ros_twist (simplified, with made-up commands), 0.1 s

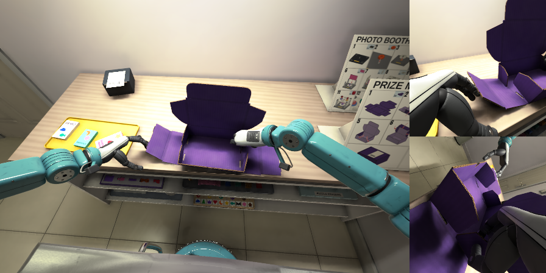R 513 -101 30, 45 3 -89, 6 100 7, 0, tips 16 36 107, 20 49 109, 6 46 62. L 422 241 44, 5 -64 -77, -99 7 -12, 66, tips 15 -6 125, 20 -86 125, 4 -87 125. Base. Head 5 54. Camera 151 6 563, 58 5 -81, 8 -100 0

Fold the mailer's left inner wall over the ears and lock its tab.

right_twist: {linear: {x: -0.001, y: 0.005, z: -0.004}, angular: {x: -0.30, y: 0.02, z: -0.04}}
right_gripper: {position: 0.000}
right_thumb: {thumb_x: 0.000, thumb_y: 0.000, thumb_z: 0.000}
right_index: {index_x: 0.000, index_y: 0.000, index_z: 0.000}
right_middle: {middle_x: 0.000, middle_y: 0.000, middle_z: 0.000}
left_twist: {linear: {x: -0.010, y: -0.079, z: 0.074}, angular: {x: 0.05, y: -0.33, z: 0.10}}
left_gripper: {position: 0.067}
left_thumb: {thumb_x: 0.000, thumb_y: 0.000, thumb_z: 0.000}
left_index: {index_x: 0.000, index_y: 0.000, index_z: 0.000}
left_middle: {middle_x: 0.000, middle_y: 0.000, middle_z: 0.000}
cmd_vel: {linear: {x: 0.000, y: 0.000}, angular: {z: 0.00}}
head: {pan: 0.00, tilt: 0.00}
